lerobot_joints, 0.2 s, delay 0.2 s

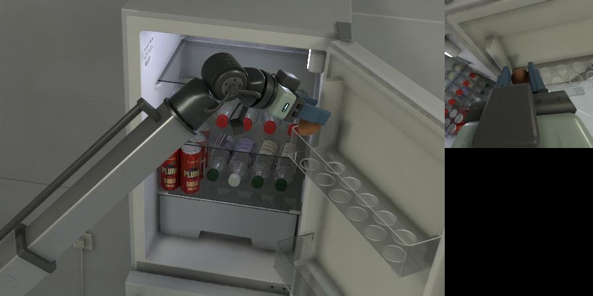R joints 17 132 303 333 4 -69 -3, 1053 -286 1655, 87 -19 -46, -21 -98 0, 39. Camera 292 -1008 2223, 51 67 -54, 82 -58 5
{"j1.pos": 16.7, "j2.pos": 131.6, "j3.pos": 303.4, "j4.pos": 333.4, "j5.pos": 4.1, "j6.pos": -69.0, "j7.pos": -3.4, "grip.pos": 42}

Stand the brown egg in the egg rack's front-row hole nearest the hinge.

{"j1.pos": 16.6, "j2.pos": 129.5, "j3.pos": 316.6, "j4.pos": 337.9, "j5.pos": 3.9, "j6.pos": -72.7, "j7.pos": -3.8, "grip.pos": 38}
